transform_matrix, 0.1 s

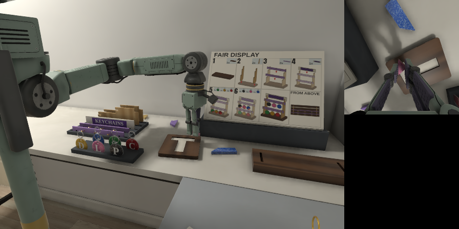R 596 -331 860, 1 -1 -100, -97 24 -1, 15. Base. Camera -95 -554 1148, 87 40 -30, 41 -91 -1
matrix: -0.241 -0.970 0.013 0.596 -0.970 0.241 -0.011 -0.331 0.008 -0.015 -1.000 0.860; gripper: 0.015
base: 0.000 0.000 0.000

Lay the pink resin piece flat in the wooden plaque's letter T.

matrix: -0.427 -0.904 0.003 0.585 -0.904 0.427 -0.003 -0.282 0.002 -0.004 -1.000 0.859; gripper: 0.010
